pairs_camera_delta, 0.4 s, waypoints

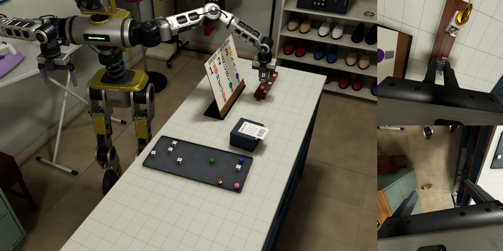R -507 -172 1450, 4 77 64, 98 9 -16, 110. L 376 -236 1842, 10 65 75, 93 20 -30, 17. Base. Camera 1113, -4 -77 -64

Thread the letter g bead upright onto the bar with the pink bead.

R: position x=+0 y=+0 z=+0 | L: position x=+1 y=+21 z=+17 rotation rx=+0.0 ry=+0.1 rz=-0.1 grip=-6
